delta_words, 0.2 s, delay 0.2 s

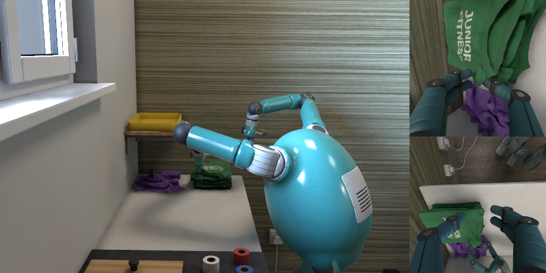R 210 509 1962, -18 98 0, 1 0 -100, 45, tips 0 -31 146, 12 30 146, -12 30 147. L -22 585 1984, 1 71 71, 1 71 -71, 18, tips 0 18 145, 12 -18 146, -12 -18 146. Base. Camera 702, 0 21 98, 100 -1 0

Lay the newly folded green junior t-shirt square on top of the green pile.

R close 1t500500500i500500500m500500500 L down 3 near 1 tipleft 1 close 8t500496501i500505500m500505500
